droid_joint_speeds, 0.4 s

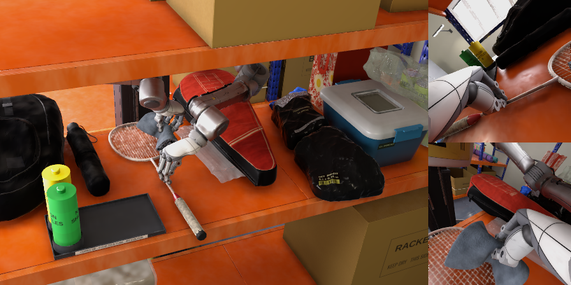R joints 72 62 -67 118 122 -66 -36, 475 -128 78, -26 -6 -96, -23 97 0, 10, tips 15 27 134, 25 52 135, 7 55 137, -11 54 132. L joints 70 13 -59 71 87 -46 -26, 674 -214 26, 2 -28 -96, -10 95 -28, 0, tips 18 -46 134, 25 -55 136, 7 -55 136, -11 -51 131. Torso joints 691. Base. Camera 1932 -746 1064, -73 41 -55, 45 89 5

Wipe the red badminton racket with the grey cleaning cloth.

[-0.01, -0.02, -0.01, -0.02, -0.02, 0.00, -0.01, 1.00, 0.000, 0.000, 0.000, 0.000, 0.000, 0.000, 0.000, 0.000, 0.000, 0.000, 0.000, 0.000, 0.00, 0.00, 0.00, 0.00, 0.00, 0.00, 0.00, 1.00, 0.000, 0.000, 0.000, 0.000, 0.000, 0.000, 0.000, 0.000, 0.000, 0.000, 0.000, 0.000, 0.000, 0.000, 0.000, 0.000]
